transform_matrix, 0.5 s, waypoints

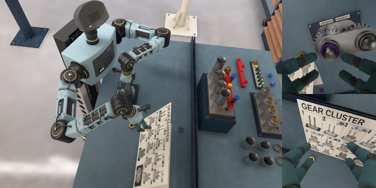R 502 -219 1164, 37 34 -86, 66 -75 -1, 70, tips 19 -43 130, 19 43 131, -19 43 131, -19 -42 131. L 281 -21 1061, 0 0 -100, -14 99 0, 39, tips 19 28 112, 19 -28 112, -19 -27 111, -19 27 111. Base. Camera 696 -651 2113, -25 49 -83, 87 50 3
right matrix: 0.651 0.661 0.374 0.502 0.566 -0.751 0.340 -0.219 0.505 -0.010 -0.863 1.164; gripper: 0.070; thumb: 0.019 -0.043 0.130; index: 0.019 0.043 0.131; middle: -0.019 0.043 0.131; ring: -0.019 -0.042 0.131
left matrix: -0.990 -0.142 0.004 0.281 -0.142 0.990 -0.002 -0.021 -0.004 -0.003 -1.000 1.061; gripper: 0.039; thumb: 0.019 0.028 0.112; index: 0.019 -0.028 0.112; middle: -0.019 -0.027 0.111; ring: -0.019 0.027 0.111
base: 0.000 0.000 0.000

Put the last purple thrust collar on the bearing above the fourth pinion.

right matrix: 0.651 0.660 0.373 0.502 0.566 -0.751 0.340 -0.219 0.505 -0.010 -0.863 1.164; thumb: 0.019 -0.044 0.130; index: 0.019 0.044 0.131; middle: -0.019 0.042 0.131; ring: -0.019 -0.044 0.131
left matrix: -0.990 -0.141 -0.003 0.281 -0.141 0.990 0.004 -0.021 0.002 0.005 -1.000 1.081
